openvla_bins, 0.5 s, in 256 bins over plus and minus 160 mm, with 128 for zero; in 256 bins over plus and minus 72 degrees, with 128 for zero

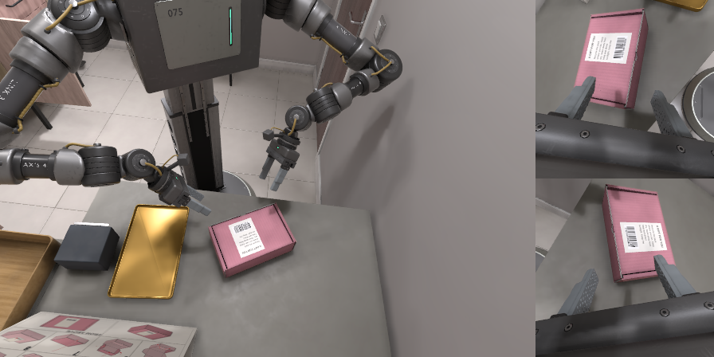R -188 72 799, 64 50 58, 41 41 -81, 76. L 4 7 864, -43 88 23, -41 -41 82, 76. Base. Camera 874, 9 -58 -81

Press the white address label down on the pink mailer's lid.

128 128 128 128 128 128 176 128 128 129 128 128 128 176 128 128 128
